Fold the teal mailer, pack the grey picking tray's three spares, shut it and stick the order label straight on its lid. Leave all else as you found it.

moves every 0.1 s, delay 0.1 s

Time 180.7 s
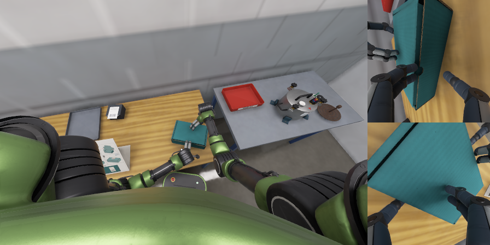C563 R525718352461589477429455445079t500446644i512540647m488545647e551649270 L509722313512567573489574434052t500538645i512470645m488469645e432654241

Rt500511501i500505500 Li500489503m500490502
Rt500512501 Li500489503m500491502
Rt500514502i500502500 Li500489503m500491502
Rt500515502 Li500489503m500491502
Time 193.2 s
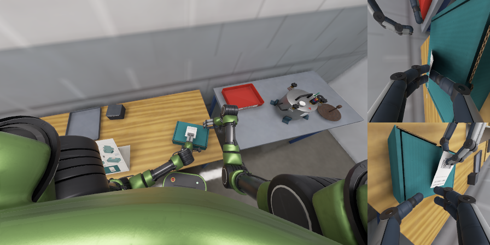C563 R538703346433574503426433505020t500481646i512518647m488517647e558653259 L514709329520542589491591459000t500507645i512495646m488494645e433654241

R440505520 L501507499479500504500
R450505516 L500505498483500504500
R469503509 L500502499489500503500
hold
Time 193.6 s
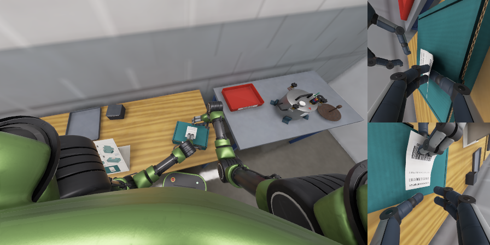C563 R521705352433574503426433505020t500481646i512518647m488517647e554651265 L514712328517559579487581442000t500507645i512495646m488494645e438655243

R497499500
hold
hold
hold
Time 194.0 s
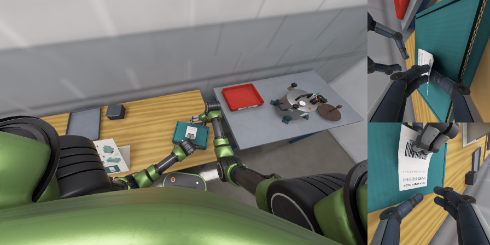C563 R520705352433574503426433504020t500481646i512518647m488517647e554651265 L514712328517560578487580441000t500507645i512495646m488494645e438655244

hold
hold
hold
R492512490 L499500498
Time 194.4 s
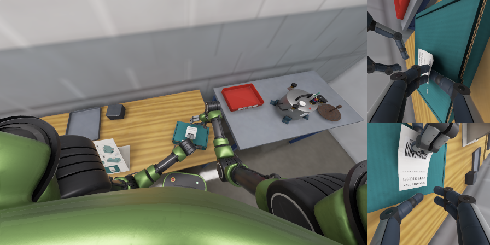C563 R520705352433574503426433504020t500481646i512518647m488517647e554651265 L514712328517560578487580441000t500507645i512495646m488494645e438655244

R486524483
R486531483
R492528489
R496518495 L500499499
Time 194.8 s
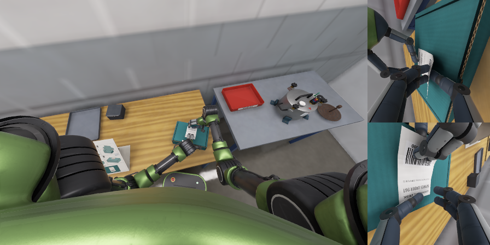C563 R516713348433574503426433504017t500483645i512518647m488517647e553652262 L514712328517560578487580441000t500507645i512494646m488494645e438655244

R499511498
Rt500493503
Rt500490504
Rt500487505
